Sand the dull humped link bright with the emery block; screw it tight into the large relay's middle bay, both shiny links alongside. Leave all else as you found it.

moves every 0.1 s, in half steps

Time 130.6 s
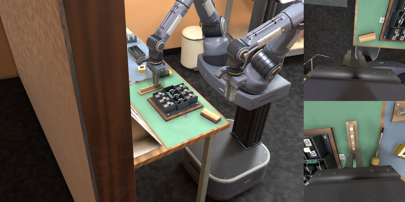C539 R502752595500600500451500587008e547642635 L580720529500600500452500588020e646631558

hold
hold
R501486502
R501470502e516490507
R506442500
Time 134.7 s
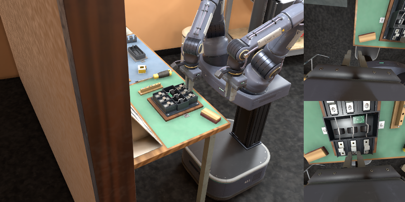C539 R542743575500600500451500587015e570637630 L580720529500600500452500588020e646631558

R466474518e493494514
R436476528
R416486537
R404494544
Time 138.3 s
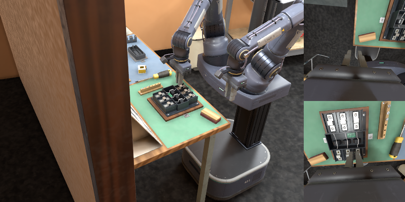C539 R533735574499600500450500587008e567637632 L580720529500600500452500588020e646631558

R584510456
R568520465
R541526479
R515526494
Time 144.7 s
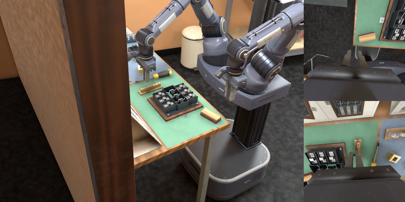C539 R493736582500600500450500587008e546645631 L580720529500600500452500588020e646631558

R584490463
R588498461
R589500463
R590500462
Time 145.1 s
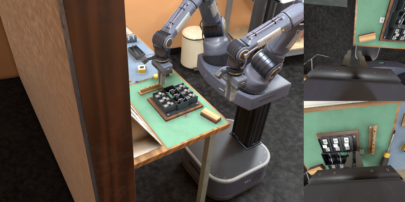C539 R512735574500600500450500587008e556642628 L580720529500600500452500588020e646631558

R590498462
R589498463
R587502464
R574514469
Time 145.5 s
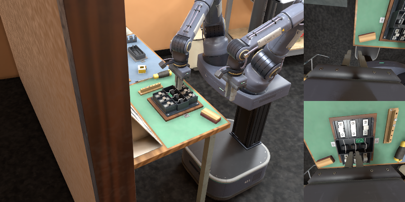C539 R531735565500600500450500587008e566641625 L580720529500600500452500588020e646631558

R561524476
R536526488
R512522497
R499512503
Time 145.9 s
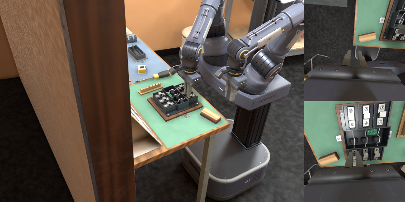C539 R540741561500600500450500587008e569642622 L580720529500600500452500588020e646631558

hold
hold
hold
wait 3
R501504502
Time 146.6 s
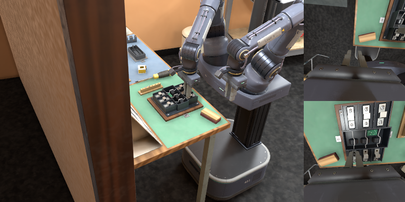C539 R539742561500600500450500587008e569642622 L580720529500600500452500588020e646631558

R503510501
R503510503
R501508504
R501506504
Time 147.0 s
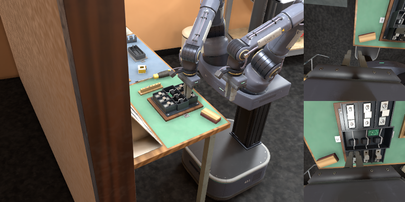C539 R539744561500600500450500587008e569643621 L580720529500600500452500588020e646631558

R501506504
hold
hold
hold
R503498503500502500510
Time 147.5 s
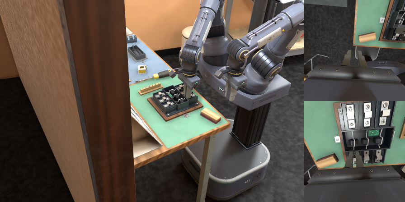C539 R539745561500600500450500587008e569643621 L580720529500600500452500588020e646631558

R503498503500502500507
hold
hold
hold
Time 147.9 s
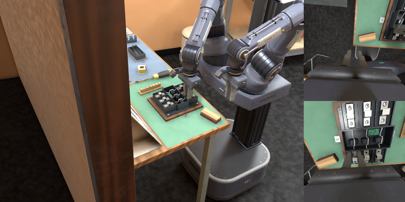C539 R540744561500600500451500587017e569643621 L580720529500600500452500588020e646631558

hold
R499492503
R499480503
R481474512
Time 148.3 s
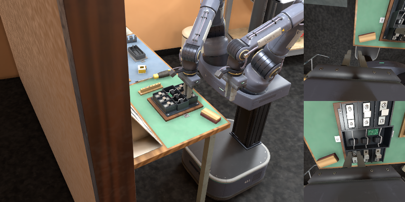C539 R540743561500600500451500587015e569643621 L580720529500600500452500588020e646631558

R453474527
R428482541e472492522
R412490550
R410496550
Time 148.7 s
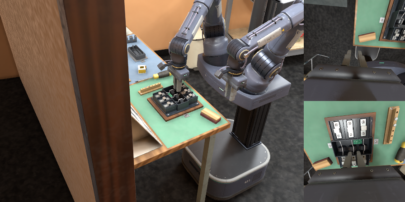C539 R525739569500600500451500587015e563641626 L580720529500600500452500588020e646631558

R408498551
R407498552498500501503
R409500553
R409506553501500502500
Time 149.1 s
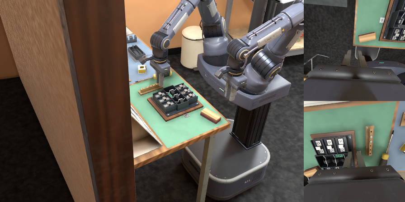C539 R505739580500600499451501587015e552642631 L580720529500600500452500588020e646631558

R416516548
R439526535500500500503
R463536521
R488534509
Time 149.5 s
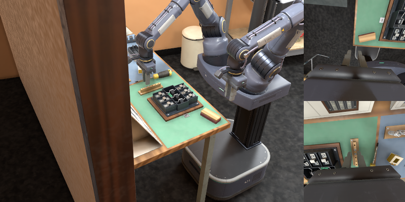C539 R490745588500600500451500587018e542647631 L580720529500600500452500588020e646631558

R499530503
R503524501
R501522502
R501514502
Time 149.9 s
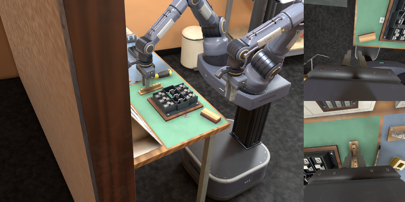C539 R490751588500600500451500587018e541649630 L580720529500600500452500588020e646631558

R501506502
hold
hold
R501498502500500500482
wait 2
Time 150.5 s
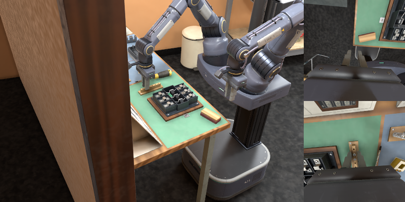C539 R490752588500600500451500587018e540649629 L580720529500600500452500588020e646631558

hold
hold
hold
hold
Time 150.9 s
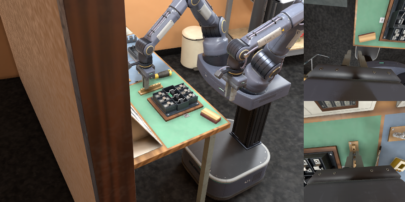C539 R490752588500600500451500587008e540649629 L580720529500600500452500588020e646631558

hold
R501488502
R501474502
R503450501
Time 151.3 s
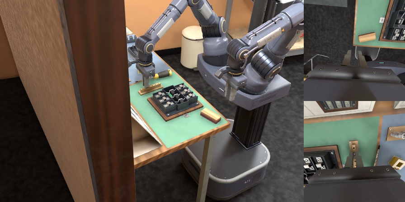C539 R490748588500600500451500587008e541648630 L580720529500600500452500588020e646631558

R510434498
R534436489e539474511
R563450479
R583472470
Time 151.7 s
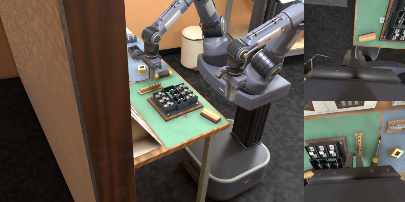C539 R499735584500600500451500587008e549642633 L580720529500600500452500588020e646631558

R588492467
R590500467
R592498466
R590498467
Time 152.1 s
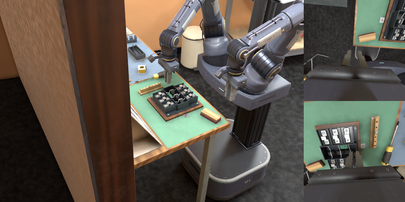C539 R519735576500600500451500587008e559639632 L580720529500600500452500588020e646631558

R591502468
R576512474
R558524479
R534528489
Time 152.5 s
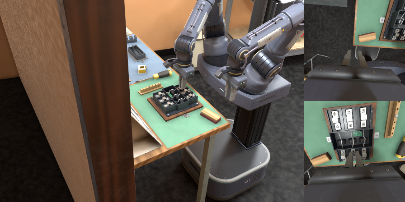C539 R535739570500600500451500587008e567639629 L580720529500600500452500588020e646631558

R512524497
R501512504
hold
hold
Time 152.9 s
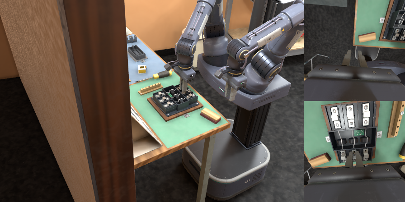C539 R535742570500600500451500587008e567639627 L580720529500600500452500588020e646631558

hold
R501500502
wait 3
R501502502
R498508501
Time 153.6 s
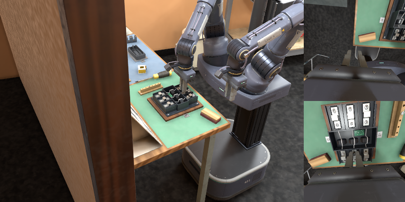C539 R535742570500600500451500587008e567640627 L580720529500600500452500588020e646631558

R498508501
R501506502
R501506504
R501506504
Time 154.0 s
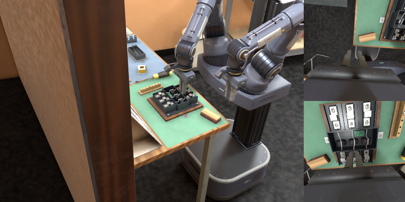C539 R535744570500600500451500587008e566640626 L580720529500600500452500588020e646631558

R501502502
hold
hold
R501498502498500501510
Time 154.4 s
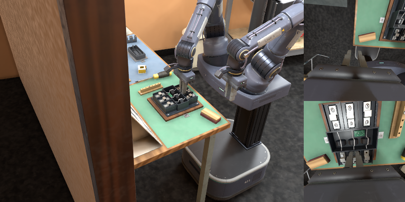C539 R535745570500600500451500587008e566640626 L580720529500600500452500588020e646631558

R501498502498500501507
hold
hold
hold
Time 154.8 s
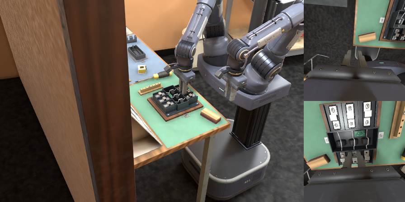C539 R535745570500600499451500587015e566640626 L580720529500600500452500588020e646631558

hold
R499492503
R499480503
R483474511
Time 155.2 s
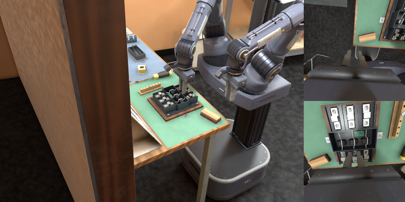C539 R534742570500600499451501587015e566640627 L580720529500600500452500588020e646631558

R455474527
R429480537
R412490543e464502512
R407498547501500502503e459506510
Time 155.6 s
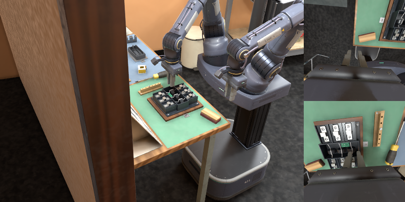C539 R518739578500600499451501587015e560639631 L580720529500600500452500588020e646631558

R408498549e453510512
R407502547500500500500e451514511
R409510547
R429524537
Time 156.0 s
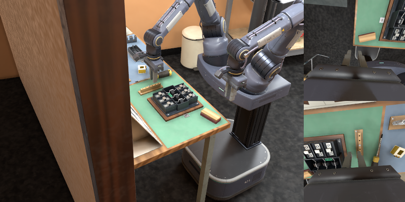C539 R498741588500600500451500587018e549642633 L580720529500600500452500588020e646631558

R458538523
R481542512
R495532504
R501524502
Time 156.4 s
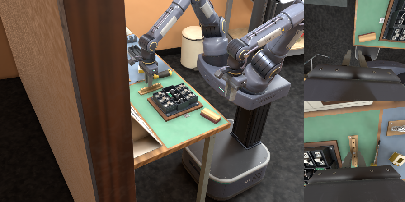C539 R494749590500600500451500587018e544646632 L580720529500600500452500588020e646631558

R501522502
R501516504
hold
hold
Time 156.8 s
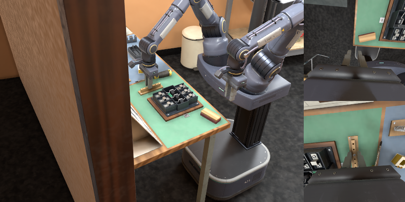C539 R494752590500600500451500587018e543647631 L580720529500600500452500588020e646631558

R501498502500500500482
hold
hold
hold
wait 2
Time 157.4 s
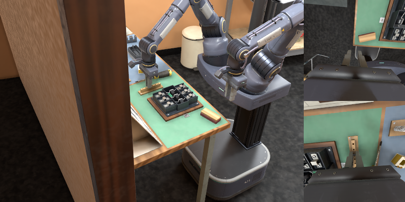C539 R494752590500600500451500587008e543647631 L580720529500600500452500588020e646631558

hold
hold
R501488502
R503474501
R503450501
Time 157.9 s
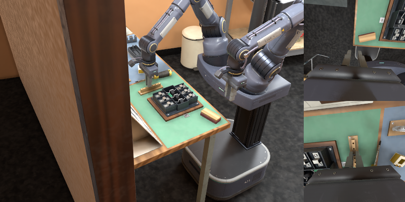C539 R494749590500600500451500587008e544646631 L580720529500600500452500588020e646631558

R508432499
R535438491
R564450481
R583472476
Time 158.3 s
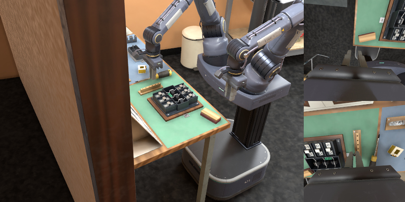C539 R501736588499600500451500587008e551640636 L580720529500600500452500588020e646631558

R593490474
R593500474
R590502473
R579512477
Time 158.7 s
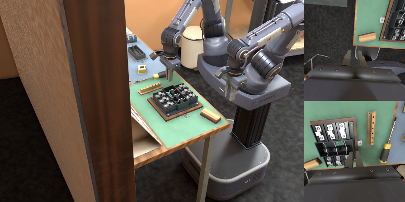C539 R521735581499600500451500587008e561636636 L580720529500600500452500588020e646631558

R562524484e531500481
R533526491
R512522497
R501514504
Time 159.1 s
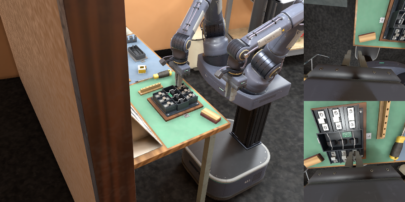C539 R530741578500600500451500587008e565637632 L580720529500600500452500588020e646631558

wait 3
R501498502
hold
hold
R501504502
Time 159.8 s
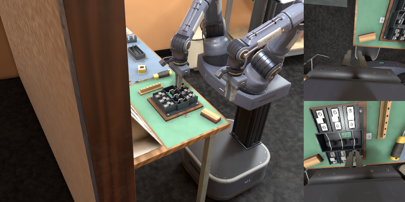C539 R530741579500600500451500587008e565637632 L580720529500600500452500588020e646631558

R501510502
R501510502
R501508502
R501506504
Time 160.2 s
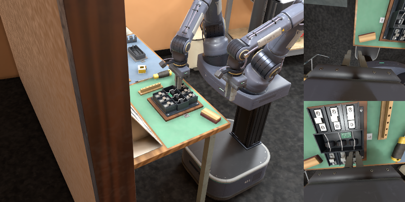C539 R530744579500600500451500587008e564638631 L580720529500600500452500588020e646631558

R501504504
R501502504
hold
hold
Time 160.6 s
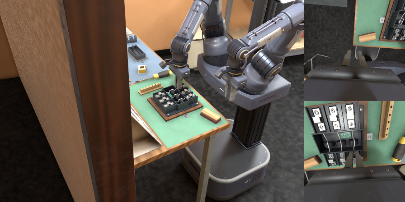C539 R530745579500600500451500587008e564638631 L580720529500600500452500588020e646631558

R501498502500500500510
R501498502500500500507
hold
hold
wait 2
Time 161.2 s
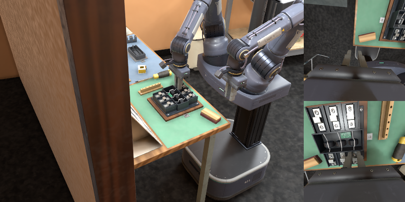C539 R530744579500600500451500587015e564638631 L580720529500600500452500588020e646631558

hold
R501488504
R500476504
R491460516
